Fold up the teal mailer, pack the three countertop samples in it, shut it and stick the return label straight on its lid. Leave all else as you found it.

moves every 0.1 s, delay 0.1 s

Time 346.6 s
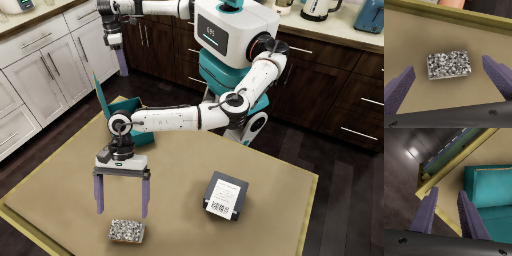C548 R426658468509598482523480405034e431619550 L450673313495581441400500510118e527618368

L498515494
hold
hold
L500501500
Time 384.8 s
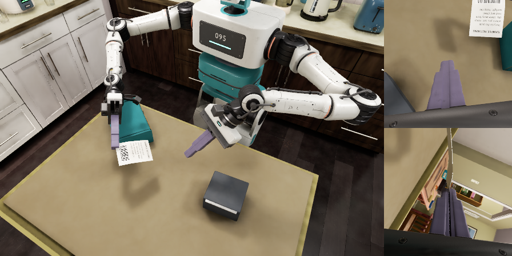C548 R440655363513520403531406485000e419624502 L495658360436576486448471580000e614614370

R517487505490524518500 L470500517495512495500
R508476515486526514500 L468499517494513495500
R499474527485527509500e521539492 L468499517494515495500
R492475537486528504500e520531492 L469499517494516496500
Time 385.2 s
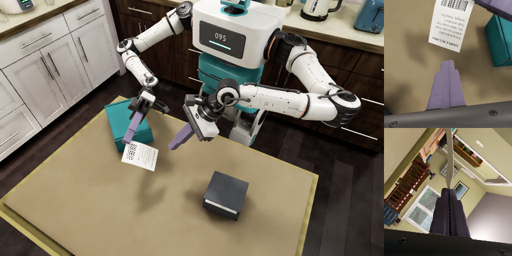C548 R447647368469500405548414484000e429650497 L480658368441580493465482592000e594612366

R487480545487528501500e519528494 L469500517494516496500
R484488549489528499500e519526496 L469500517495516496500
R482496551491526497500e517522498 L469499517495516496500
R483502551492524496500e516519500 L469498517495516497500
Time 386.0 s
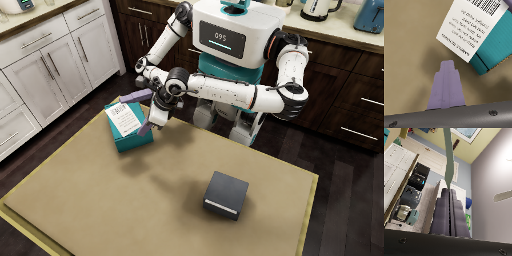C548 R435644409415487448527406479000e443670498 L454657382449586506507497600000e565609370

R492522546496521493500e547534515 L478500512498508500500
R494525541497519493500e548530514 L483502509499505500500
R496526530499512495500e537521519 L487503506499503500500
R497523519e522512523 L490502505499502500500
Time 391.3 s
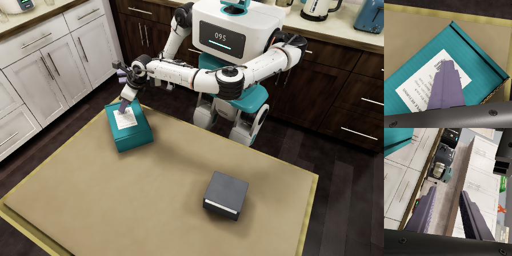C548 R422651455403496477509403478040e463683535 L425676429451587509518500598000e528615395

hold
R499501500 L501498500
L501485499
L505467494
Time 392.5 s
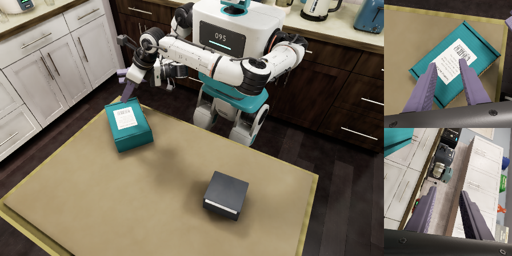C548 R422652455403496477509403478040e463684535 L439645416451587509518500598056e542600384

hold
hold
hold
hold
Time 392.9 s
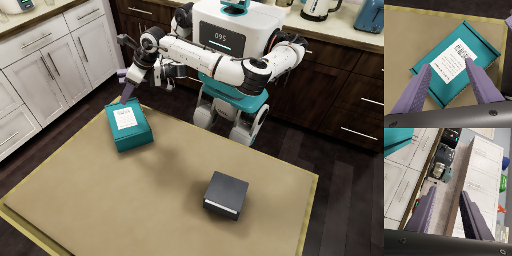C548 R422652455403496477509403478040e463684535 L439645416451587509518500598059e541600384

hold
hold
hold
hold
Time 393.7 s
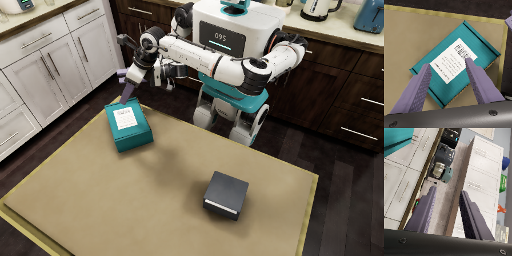C548 R422652455403496477509403478040e463684535 L439645416451587509518500598059e541600384

done
